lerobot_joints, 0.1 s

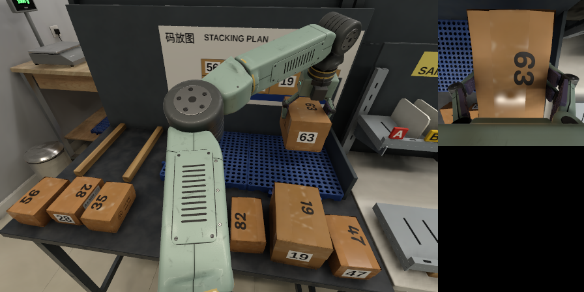R joints -11 113 83 71 82 95 -53, 799 -276 1031, 24 -4 -97, -15 -99 0, 105. Torso joints 610. Base. Head -1 38. Camera 243 -2 1353, 79 -2 -61, -2 -100 0
{"j1.pos": -11.1, "j2.pos": 113.1, "j3.pos": 83.0, "j4.pos": 71.0, "j5.pos": 81.5, "j6.pos": 95.2, "j7.pos": -53.0, "grip.pos": 87, "t1.pos": 610.5, "forward.pos": 0.0, "left.pos": 0.0, "turn_left.pos": 0.0, "pan.pos": -1.4, "tilt.pos": 37.8}

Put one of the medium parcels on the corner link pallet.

{"j1.pos": 0.0, "j2.pos": 111.4, "j3.pos": 87.3, "j4.pos": 57.4, "j5.pos": 84.8, "j6.pos": 93.8, "j7.pos": -48.7, "grip.pos": 84, "t1.pos": 610.5, "forward.pos": -0.1, "left.pos": 0.2, "turn_left.pos": 0.0, "pan.pos": -1.6, "tilt.pos": 37.8}
